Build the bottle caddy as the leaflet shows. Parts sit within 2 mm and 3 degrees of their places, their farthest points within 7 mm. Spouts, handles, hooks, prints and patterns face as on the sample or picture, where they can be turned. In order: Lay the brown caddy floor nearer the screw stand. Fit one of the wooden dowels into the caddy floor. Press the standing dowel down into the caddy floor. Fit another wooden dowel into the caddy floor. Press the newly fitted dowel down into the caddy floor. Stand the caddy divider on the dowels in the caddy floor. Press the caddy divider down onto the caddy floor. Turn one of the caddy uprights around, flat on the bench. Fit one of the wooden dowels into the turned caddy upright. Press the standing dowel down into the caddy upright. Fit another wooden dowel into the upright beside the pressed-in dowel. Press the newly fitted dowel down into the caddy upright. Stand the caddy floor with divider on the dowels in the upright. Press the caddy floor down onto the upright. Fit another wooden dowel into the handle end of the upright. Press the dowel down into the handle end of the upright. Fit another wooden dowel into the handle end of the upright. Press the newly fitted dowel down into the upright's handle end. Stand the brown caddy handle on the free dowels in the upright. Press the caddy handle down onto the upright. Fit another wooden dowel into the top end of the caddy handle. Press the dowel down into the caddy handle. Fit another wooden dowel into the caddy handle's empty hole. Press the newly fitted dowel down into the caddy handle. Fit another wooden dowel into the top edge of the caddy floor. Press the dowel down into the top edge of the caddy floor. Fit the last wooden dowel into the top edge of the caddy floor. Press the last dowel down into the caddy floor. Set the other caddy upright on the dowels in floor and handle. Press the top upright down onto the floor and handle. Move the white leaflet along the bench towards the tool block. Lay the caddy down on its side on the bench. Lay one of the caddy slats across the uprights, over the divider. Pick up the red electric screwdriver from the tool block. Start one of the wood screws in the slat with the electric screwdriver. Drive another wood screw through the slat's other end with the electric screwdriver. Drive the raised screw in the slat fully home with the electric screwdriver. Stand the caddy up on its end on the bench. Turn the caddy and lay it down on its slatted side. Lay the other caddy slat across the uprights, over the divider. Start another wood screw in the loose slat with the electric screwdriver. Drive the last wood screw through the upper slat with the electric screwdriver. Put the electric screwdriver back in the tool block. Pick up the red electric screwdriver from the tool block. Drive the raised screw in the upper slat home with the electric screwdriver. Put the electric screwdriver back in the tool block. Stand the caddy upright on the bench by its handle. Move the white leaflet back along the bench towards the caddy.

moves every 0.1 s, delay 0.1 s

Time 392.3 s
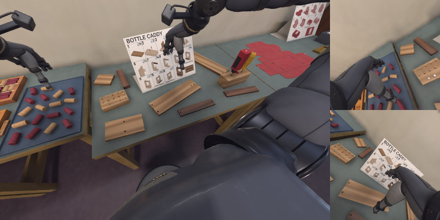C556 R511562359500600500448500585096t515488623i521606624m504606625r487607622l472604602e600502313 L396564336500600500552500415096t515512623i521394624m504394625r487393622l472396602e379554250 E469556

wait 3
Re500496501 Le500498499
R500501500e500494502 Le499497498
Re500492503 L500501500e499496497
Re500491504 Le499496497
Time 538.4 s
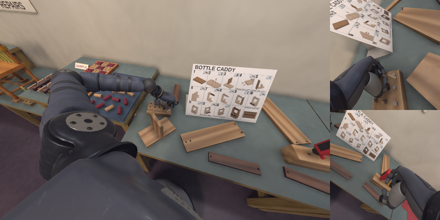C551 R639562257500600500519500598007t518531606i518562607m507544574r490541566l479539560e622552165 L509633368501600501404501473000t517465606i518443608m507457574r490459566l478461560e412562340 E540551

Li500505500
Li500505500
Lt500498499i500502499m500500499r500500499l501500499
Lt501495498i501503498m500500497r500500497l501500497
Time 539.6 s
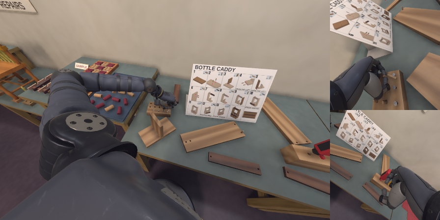C551 R639562257500600500519500598007t518531606i518562607m507544574r490541566l479539560e622552165 L508633368501600501404501473000t518465606i519447607m507457566r490460559l479460554e412562340 E540551

L499498500m500500497r500499498l500499498
L500495500
L500491500
L500487500m500499499r499499499l500499499
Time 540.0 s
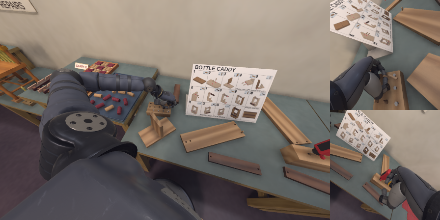C551 R639562257500600500519500598007t518531606i518562607m507544574r490541566l479539560e622552165 L508632368500600501404501473000t518465606i519447608m507456564r490459557l479459552e411562339 E540551

L501484499
L504481498
L509480496500501500500r500499499
L519481491500502500500
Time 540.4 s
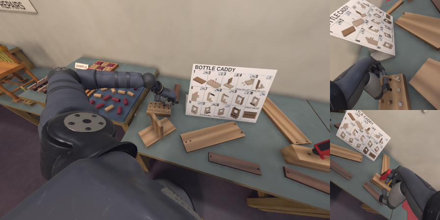C551 R639562257500600500519500598007t518531606i518562607m507544574r490541566l479539560e622552165 L510624367500600501404501473000t518465606i519447608m507456563r490458557l478458551e411560339 E540551

L529483486500503500500
L539489482499503500500
L546494481500503499500
L550499481500503499500
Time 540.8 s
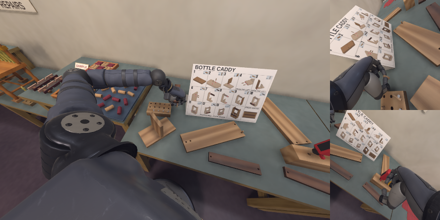C551 R639562257500600500519500598007t518531606i518562607m507544574r490541566l479539560e622552165 L526619360501600500403501478000t518465606i519447608m507456563r490458556l478458551e422566346 E540551

L551500482e545518517
L551501484500501500500e549515515
L551502486500502500500
L551504488500502500500
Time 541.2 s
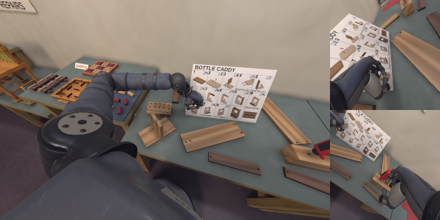C551 R639562257500600500519500598007t518531606i518562607m507544574r490541566l479539560e622552165 L548620353501600500402501480000t518465606i519447608m507456563r490458556l478458551e443574352 E540551

L552504489500502500500
L552505488500502499500
L552506488
L552507488500501499500
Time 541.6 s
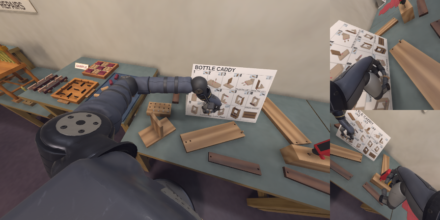C551 R639562257500600500519500598007t518531606i518562607m507544574r490541566l479539560e622552165 L570622348501600499401501483000t518465606i519447608m507456563r490458556l478458551e466579352 E540551

L552507488500502499500e551504492
L551508489501502500500e550502489
L550509491e549501486
L544512492501501500500e543502484
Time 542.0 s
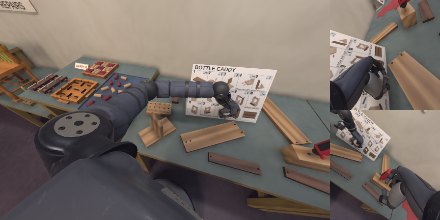C551 R639562257500600500519500598007t518531606i518562607m507544574r490541566l479539560e622552165 L592625343500600500401500485000t518465606i519447608m507456563r490458556l478458551e488580348 E540551

L536513494e535502484
L523512496501501500500
L512509499
L505505500
